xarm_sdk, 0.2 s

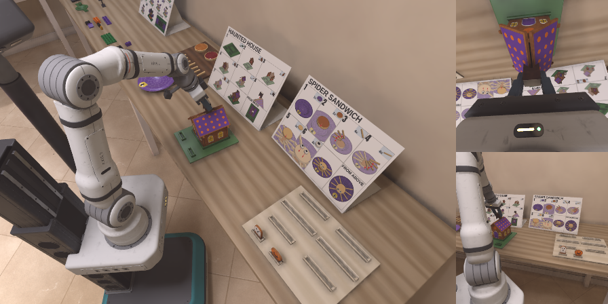R 355 400 179, 35 16 -92, -41 91 0, 33. Base. Camera 433 -427 912, -1 62 -78, 100 -5 -5
arm.set_servo_cartesian([355.5, 400.1, 179.1, -179.8, 22.4, -155.4])
arm.set_gripper_position(256)
base.move(0.0, 0.0, 0.0)

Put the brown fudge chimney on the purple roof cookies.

arm.set_servo_cartesian([354.6, 400.0, 175.0, -180.0, 21.9, -155.0])
arm.set_gripper_position(188)
